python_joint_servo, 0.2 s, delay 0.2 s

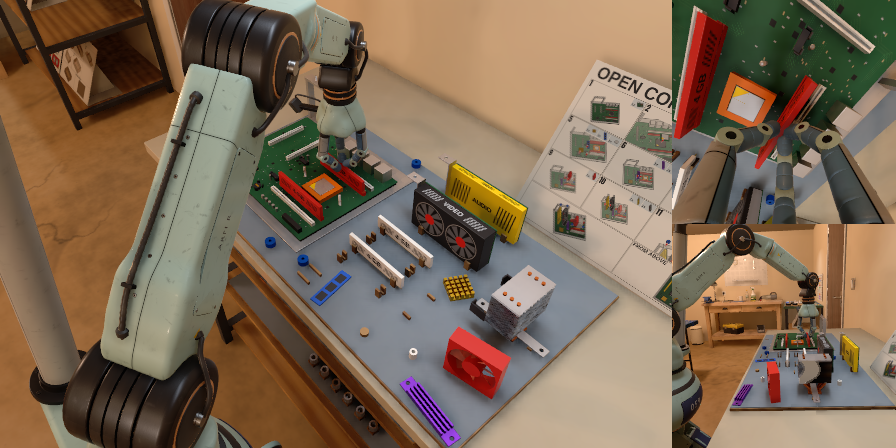R joints -32 33 79 -6 59 35, 477 303 62, 1 0 -100, 100 0 1, 2, tips 0 -13 146, 5 4 146, -6 4 145. Torso joints 208. Base. Camera -29 -344 726, 42 56 -71, 78 -63 -4
arm.servo_j([-0.558, 0.575, 1.377, -0.111, 1.031, 0.612])
arm.gripper.move(0.002)
arm.move_thumb(0.000, -0.013, 0.146)
arm.move_index(0.005, 0.004, 0.146)
arm.move_middle(-0.006, 0.004, 0.145)
torso.move(0.208)
base.move(0.000, 0.000, 0.000)

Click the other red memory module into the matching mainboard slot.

arm.servo_j([-0.556, 0.585, 1.380, -0.111, 1.019, 0.611])
arm.gripper.move(0.003)
arm.move_thumb(0.000, 0.002, 0.137)
arm.move_index(-0.013, -0.007, 0.132)
arm.move_middle(0.010, -0.006, 0.132)
